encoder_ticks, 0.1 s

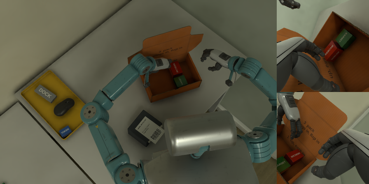R joints 55 54 -16 129 64 -75 27, 539 -220 954, 25 24 -94, 87 38 32, 34, tips 16 23 124, 21 71 126, 4 72 125. L joints 93 19 -70 86 76 -64 -24, 608 -17 871, 28 2 -96, -14 99 -1, 77, tips 15 0 125, 21 -92 126, 4 -92 126. Torso joints 158. Base. Camera -43 236 2180, 39 -9 -92, -25 -97 -1
2674,2667,1868,3511,2778,1192,2354,34,16,23,124,21,71,126,4,72,125,3106,2263,1253,3024,2908,1321,1772,77,15,0,125,21,-92,126,4,-92,126,158,0,0,2048

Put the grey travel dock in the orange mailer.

2675,2667,1867,3512,2777,1191,2354,34,16,23,124,21,71,126,4,71,125,3093,2382,1289,3111,2946,1295,1761,77,15,0,125,21,-92,126,4,-92,126,158,0,0,2048
